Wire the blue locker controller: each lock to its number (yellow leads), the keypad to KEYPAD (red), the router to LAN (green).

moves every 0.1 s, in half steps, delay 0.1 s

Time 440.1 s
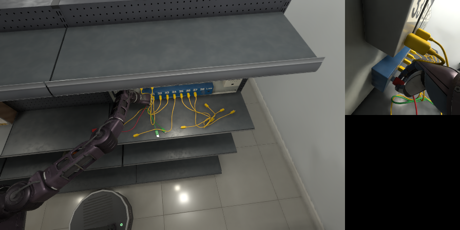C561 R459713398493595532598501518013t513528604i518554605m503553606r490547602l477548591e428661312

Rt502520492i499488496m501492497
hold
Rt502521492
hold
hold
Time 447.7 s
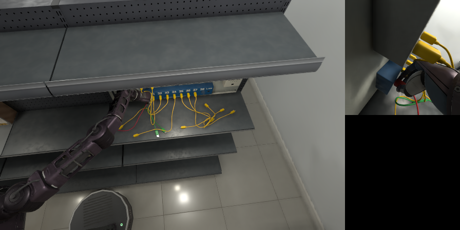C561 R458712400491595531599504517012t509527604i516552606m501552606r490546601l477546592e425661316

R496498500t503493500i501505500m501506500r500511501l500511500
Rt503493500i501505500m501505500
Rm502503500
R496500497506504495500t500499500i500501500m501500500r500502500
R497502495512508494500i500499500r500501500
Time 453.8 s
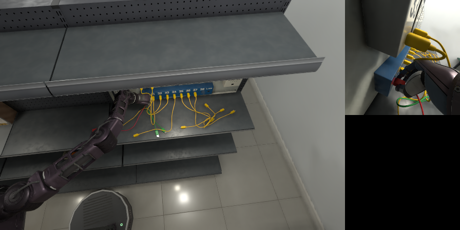C561 R458713400498591542599498510012t512527604i521552606m503553606r490545602l477548592e428661312

Rt501491500i499506499m501506499r500509500
R498496496t500495501i499504500m501503500l500503499
Ri499501500
R499498494t500501500m500499500
R498496488t500501500
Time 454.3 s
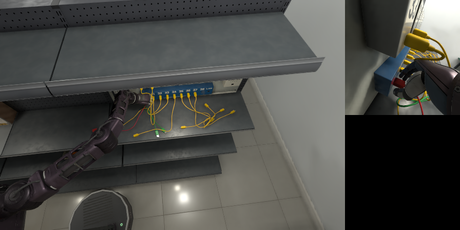C561 R458713400498591542599498510028t513519605i517560605m504559605r490559602l477560591e429661311

R499490480
R497484468
R494480458t500499500m500501500r500501500l500501500
R484482447
R472484442t500498500i500501500m500502500r500502500l500502500
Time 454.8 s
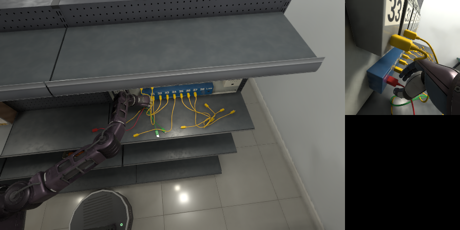C561 R458710394498591542599498510027t513520604i517559605m504559605r490559602l476561591e434660305

R454488445t500499500
R438490451501498502500
R438492458499490503500
R447492462497480504500
R456492462498462505500
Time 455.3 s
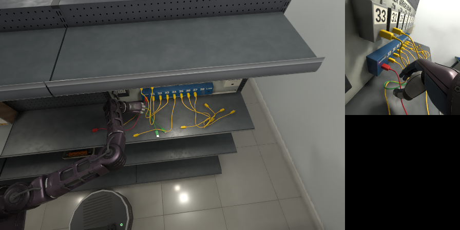C561 R446707380495590543599499514029t513518604i517560605m504560605r489561602l477563591e442661291

R461490459501448506500
R465490459502440504500e521526424
R466492461501438502500
R466494468502438499500
R466494473504438498500
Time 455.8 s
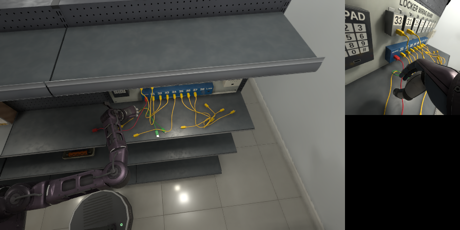C561 R437705371476590537585501553029t513518604i517560605m504561605r489561602l477563591e446666277

R466496475504438495500
R467498476505438493500e503512462
R467498479505438488500e501508477
R463500481504440487500e501502488
R461504482502440486500e500502496
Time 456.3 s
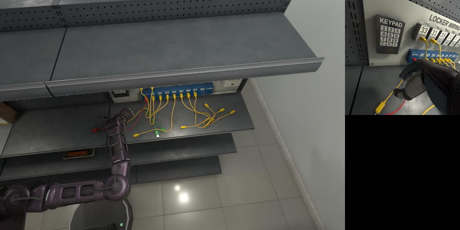C561 R429704365464590524546495589029t513518604i517560605m504561605r490561602l477563591e448668267

R459506485502440486500
R454508490499438485500
R452512491499440485500
R455512496498448488500
R462512500499458489500
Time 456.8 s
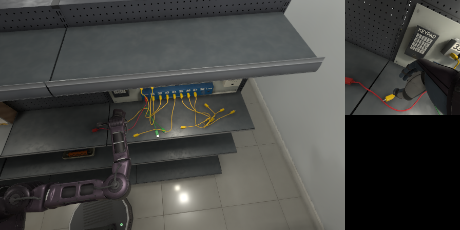C561 R418707360469595505490491599029t513518604i517560605m504561605r489561602l477563591e447667271

R471510501498470492500
R482506500500484496500
R490502498
R495500498500498500500
hold
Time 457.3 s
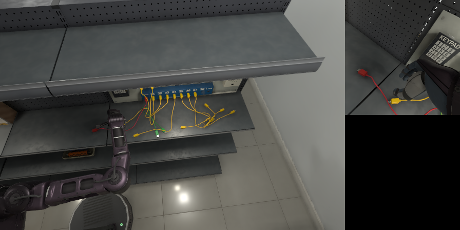C561 R413709360473596499472493596029t513518604i517560605m504561605r489561602l477563591e447666274

hold
hold
hold
R498500501
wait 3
B501504500
B503516500
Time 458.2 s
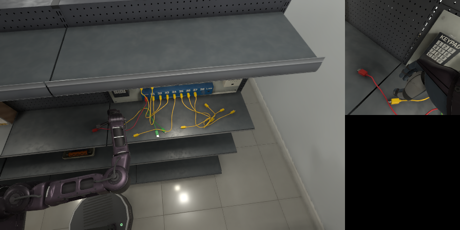C561 R413709361473596499471493596029t513518604i517560605m504561605r489561602l477563591e446666274

B506532500
B508545500
B509552499
B509549499
B507539500
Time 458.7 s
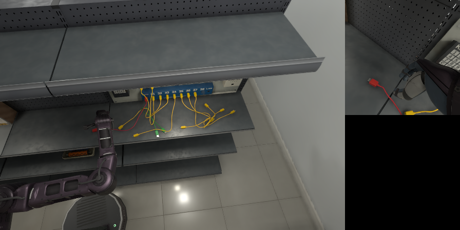C561 R395708359473596499471493596029t513518604i517560605m504561605r489561602l477563591e429666272

B504522500
hold
hold
hold
hold
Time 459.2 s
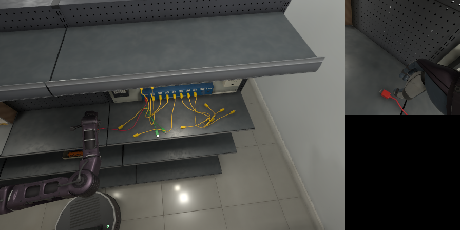C561 R386709358473596499472493596029t513518604i517560605m504561605r489561602l477563591e419666271

hold
hold
hold
hold
hold
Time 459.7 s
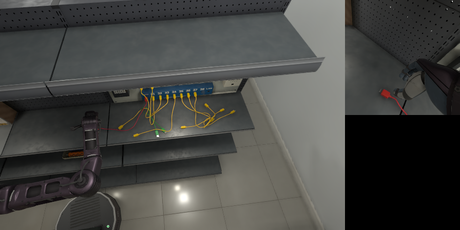C561 R385709358473596499472493596029t513518604i517560605m504561605r489561602l477563591e418666271

hold
hold
R497506499496500500500
R500516500494502501500
R500534500494502501500
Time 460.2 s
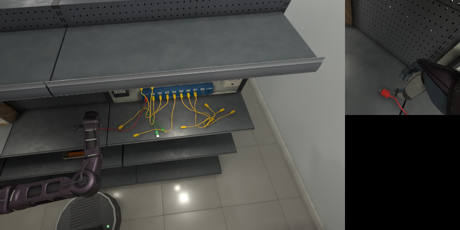C561 R385709357473596498472494596029t513518604i517560605m504561605r489561602l477563591e418666272

R502544499
R502546499502500499500
R502538499506500499500
R499528498505500497500
R498518496505500497500
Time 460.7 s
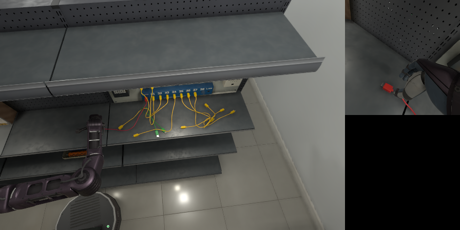C561 R386720358472596498472494596029t513518604i517560605m504561605r489561602l477563591e418666273

R496510497
R497508499
R496504500
R496502500
hold
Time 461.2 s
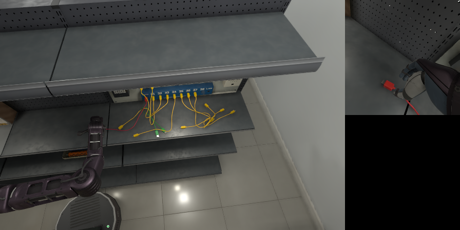C561 R386722357473596500472493596029t513518604i517560605m504561605r489561602l477563591e418666273

R497500499
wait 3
R490510498
R485520497500498500500
R480526497
R480526497500496500500
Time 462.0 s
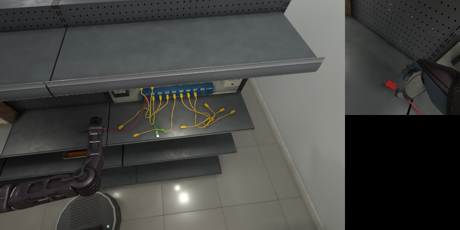C561 R385724357473596499472493596029t513518604i517560605m504561605r489561602l477563591e418666273

R480526497
R483522498500498500500
R487518498
R491514500
R496510500
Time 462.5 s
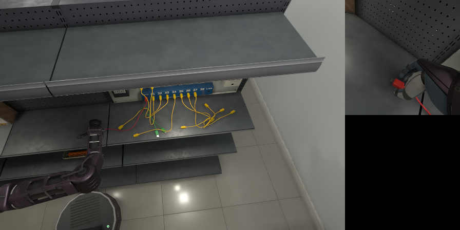C561 R381731357473596499470493595029t513518604i517560605m504561605r489561602l477563591e417665277

hold
R496502497
Rt500505500i500496500m500496500r500495500l500494500
hold
Rt500505500m500496500r500495500l500494500
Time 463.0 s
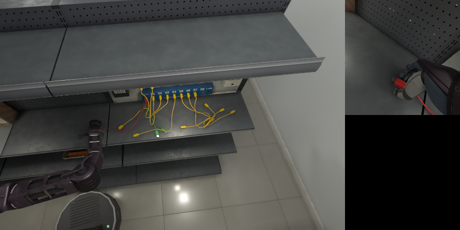C561 R381732357473596499470493595028t512519604i517559605m504560605r490560602l477562591e417665277

Rt500504500i500496500m500496500r500495500l500495500
R497500499t500504500i500496500m500496500r500495500l500495500
Rt500504500m500496500r500495500l500495500
Rt500504500i500496500m500496500r500495500l500495500
Rt500501500i501500500m500501500r500495500l500498500
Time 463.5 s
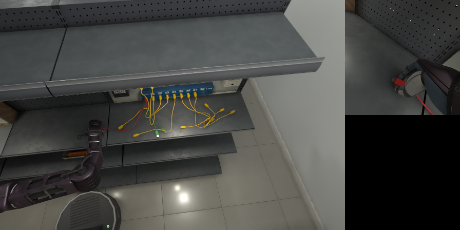C561 R381732357473596499470493595016t513525605i517554605m504554605r490553602l477552591e417665277

Rt501508498i500497499m500499499r500497500
Rt501515495i500493498m500497499r500499500
Rt502518493i499490497m500495498
Rm500494498
Ri500488496m500493497r500499500l500499500
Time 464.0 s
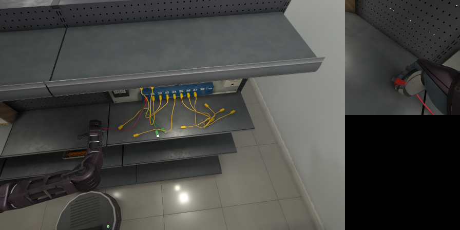C561 R381732357473596499470493595013t513528604i517554605m503554605r490550602l477550591e417665277

Ri500488496
Rt501516495
hold
hold
hold
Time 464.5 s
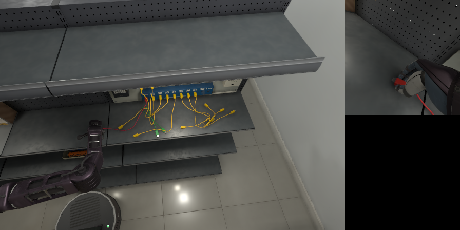C561 R381732357473596499470493595013t513528604i518553605m503553605r490549602l477549591e417665277

R497496499t502519493i499488496
R497490499m501493498
R497480499t501516494i500490497m501494498r500498500
R498472501498500501500t501513496i500491498m500495499
R503460510494502501500m500495498r500499500
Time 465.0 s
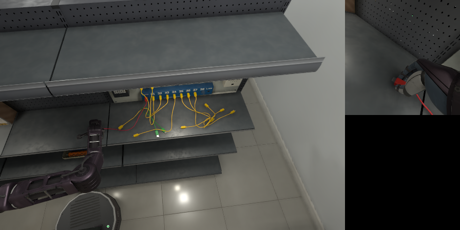C561 R381730357473596499470493595013t513528604i517553605m504553605r490549602l477549591e417665276

R509454522488508502500
R524452542476518501500i500491497
R538454557465528502500
R546460562460538501500
R548466558461544495500t501516494i499491497
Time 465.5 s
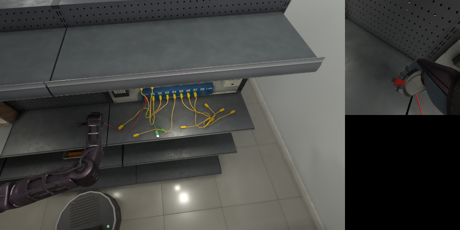C561 R387718365470594484484512598013t513527605i518553605m504553605r490548602l477549591e414662287

R549470551466550491500t502518493i499490496m500494497
R549472542473554487500t502520493i499489496e467476558
R549476533480558483500i500488496m500493498e475478542
R548476527487558480500t502519493e479480533
R547478521493560479500e485486523
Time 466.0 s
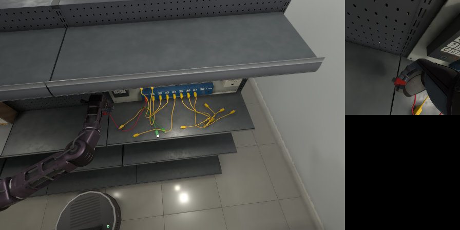C561 R399712376468591474525534591013t513528604i517553605m503553605r490548602l477549591e408658298

R546478514500560478500e492488511
R542482507506558477500e499492498
R540482504510556477500e501492497
R538482500515558477500
R537482497518556479500t501517494i499489496
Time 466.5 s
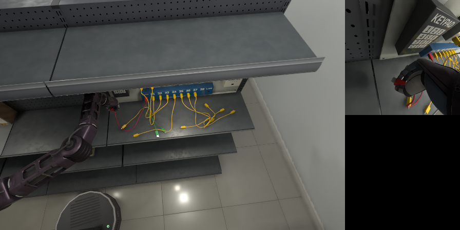C561 R412707381477597492575523562013t513528604i518553605m503553606r490548602l477549591e407655300

R537484492521556480500t502519493i499488496m501492497
R535484489524554481500t501512496i499491497m500494497
R528486490524546481500
R524488490523540484500
R519492493519530488500
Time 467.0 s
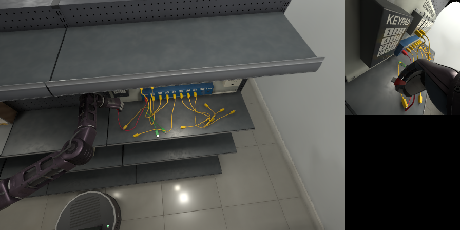C561 R420704380494599516596502528013t513527604i518553605m503553605r490548602l477549591e408656298

R513494495513522491500
R508496498506512495500
R506496499504506498500
hold
R500498500500500500500
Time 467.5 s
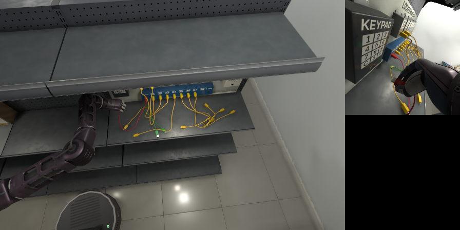C561 R425702380504596527599493510013t513527604i518553605m503553605r490548602l477549591e409657297

hold
hold
hold
hold
R499498498
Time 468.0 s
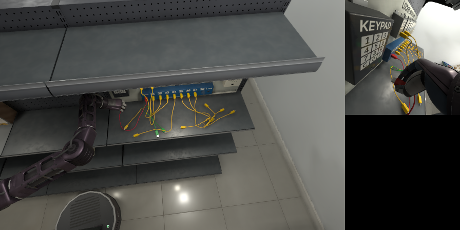C561 R425702380504596526599493510013t513527604i518553605m503553605r490548602l477549591e408656298

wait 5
R498498496
hold
hold
hold
R494498519501500502500
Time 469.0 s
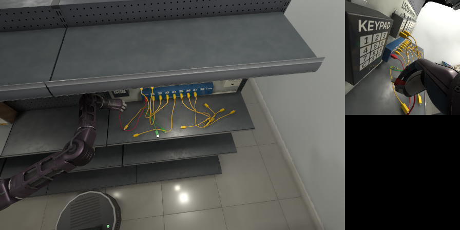C561 R425702380504596526599493510013t513527604i518553605m503553605r490548602l477549591e409657297

R491498539503500505500
R489496548503498505500
R491496543502498504500
R493496538
R493498531501500502500
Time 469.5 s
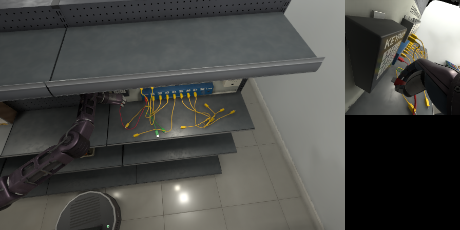C561 R424702390500596527599497511013t513527604i518553605m503553605r490548602l477549591e402655307

R495498521
R498498513
R497498508
R497498504e491492509
R496498502e494494505
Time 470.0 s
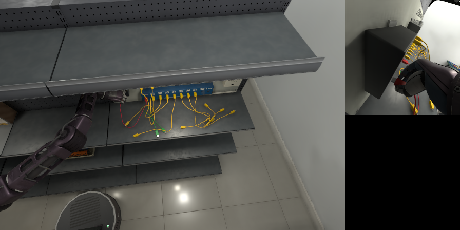C561 R423702394499596528599497511013t513527604i518553605m503553605r490548602l477549591e399654310

R496496502
R496498502
hold
R495500503
R493500504t500516495i499490497m501494498
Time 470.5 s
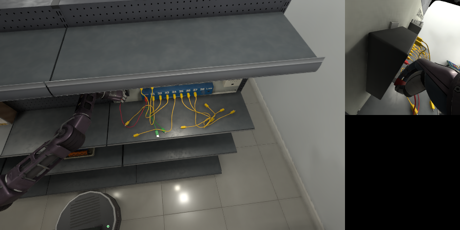C561 R423702395500596528599497511013t513527604i518553605m503553605r490548602l477549591e397654311

Rt501518494i499489497
Rt501519493i499488496m501493497
R496500502t502519493
hold
hold
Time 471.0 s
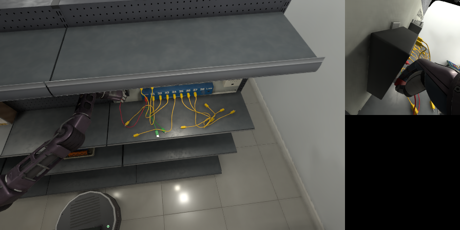C561 R423702395500596528599497511013t512528604i516553605m504553605r490548602l477549591e397654312

R496500505t504527488i500483494m501490496
R495502507t504531484i500481492m501489495
R495502507t505532484i501480492m500488495r500499500l500499500
R495502507r500495498
R495502507
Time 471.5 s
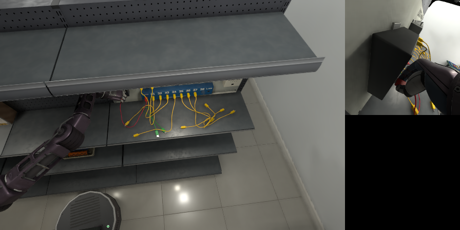C561 R423702395500596528599497511012t511528604i519552605m504553605r489548602l477549591e396654313

Rt506534482l500499500
hold
hold
R489502508
R486502512501498497500t507537479i493481492m501487495l500499500
R484502513t508538479r501494498
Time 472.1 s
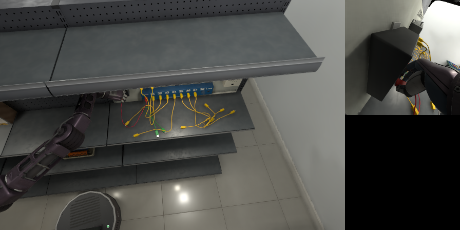C561 R423702396500596528599497511012t510528604i523551605m503553605r489548602l477548591e396654313

R484504513i496479491
R489504513499500503500i502477490
R495502512498500505500
hold
R492502511501498502500
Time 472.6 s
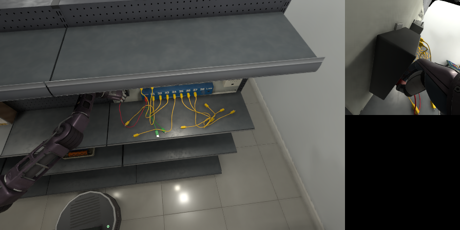C561 R422702396499596527599498510012t511529604i515554606m504553606r488547602l477547591e395654314

hold
R492504511501498502500
hold
hold
R490504516501498497500t508539475i501474488m500485493r502494497
